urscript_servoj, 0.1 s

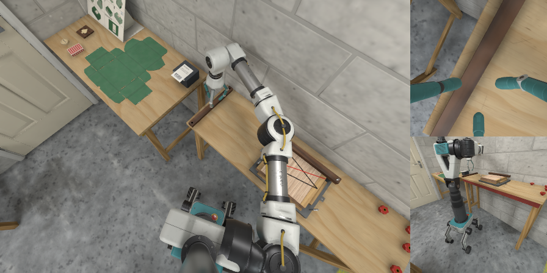R joints 95 -7 -82 41 -96 95 -17, 641 160 908, -1 -1 -100, -44 -90 1, 51, tips 0 -32 200, 28 16 199, -28 16 199. Torso joints 285. Base. Head 20 69. Camera 110 18 1784, 34 12 -93, 34 -94 0
servoj([1.6573, -0.1215, -1.4387, 0.7120, -1.6741, 1.6615, -0.2909])
rq_move(180)
set_thumb([0.000, -0.032, 0.200])
set_index([0.028, 0.016, 0.199])
set_middle([-0.028, 0.016, 0.199])
set_torso([0.285])
set_base([0.000, 0.000, 0.0000])
set_head([0.3419, 1.1965])

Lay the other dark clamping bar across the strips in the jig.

servoj([1.6081, -0.1387, -1.4621, 0.6880, -1.6984, 1.6029, -0.3194])
rq_move(181)
set_thumb([0.000, -0.033, 0.199])
set_middle([-0.029, 0.016, 0.199])
set_base([0.000, 0.000, 0.0003])
